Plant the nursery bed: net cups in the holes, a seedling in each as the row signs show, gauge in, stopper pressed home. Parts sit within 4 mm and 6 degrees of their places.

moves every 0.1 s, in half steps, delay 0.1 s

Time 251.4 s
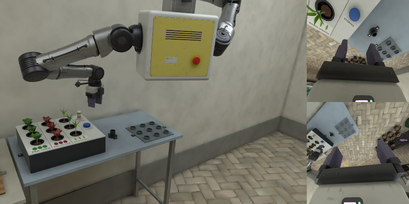C519 R545503669500600500596500528094e609473620 L427618563499600502540499592052e378556498

hold
hold
hold
hold
hold
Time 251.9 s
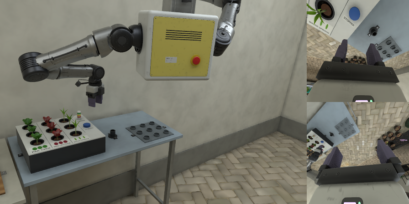C519 R545503669500600500596500528094e609473620 L427618563499600501540499592052e378556499

hold
hold
hold
hold
hold
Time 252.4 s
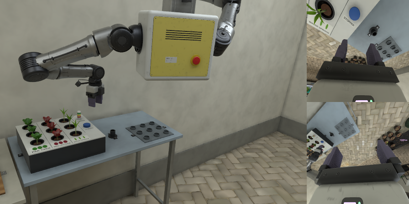C519 R545503669500600500596500528094e609473620 L427618563499600501540499592052e378556499

done
